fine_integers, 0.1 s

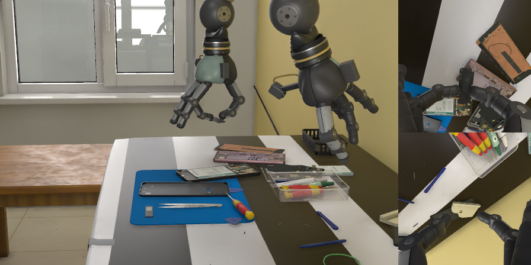R 604 -143 824, 42 4 -91, 50 82 26, 41, tips 0 -30 145, 23 98 134, 0 29 147, -23 103 129. L 418 223 788, 1 0 -100, 95 32 1, 13, tips 0 16 128, 23 -91 138, 0 -14 131, -23 -91 138. Base. Camera 322 -1054 1051, 4 97 -22, 100 -4 0
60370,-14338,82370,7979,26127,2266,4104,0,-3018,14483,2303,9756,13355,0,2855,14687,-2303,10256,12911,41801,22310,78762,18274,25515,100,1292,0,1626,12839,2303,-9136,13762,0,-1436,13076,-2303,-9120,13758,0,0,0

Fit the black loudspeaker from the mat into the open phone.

56870,-14148,82184,7263,26815,2047,3687,0,-2827,14483,2303,10170,12942,0,2544,14639,-2303,10222,12961,41767,22306,78783,18273,25513,102,0,0,1491,12766,2303,-9161,13718,0,-1222,12973,-2303,-9087,13780,-1,1,0
